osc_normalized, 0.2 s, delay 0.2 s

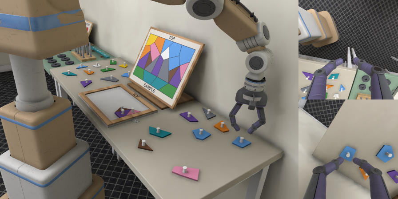R 238 -697 62, -1 1 -100, -9 100 1, 23, tips 0 -20 147, 0 20 147. L 270 409 172, 0 0 -100, 26 97 0, 25, tips 0 21 146, 0 -21 146. Base. Camera -551 -731 528, 80 39 -45, 45 -89 2

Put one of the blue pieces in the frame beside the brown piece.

[0.000, -0.005, -0.035, 0.000, 0.000, 0.000, 0.64, 0.000, 0.000, 0.000, 0.000, 0.000, 0.000, -0.003, 0.001, 0.000, 0.000, 0.000, 0.000, 0.60, 0.000, 0.000, 0.000, 0.000, 0.000, 0.000, 0.000, 0.000, 0.000]
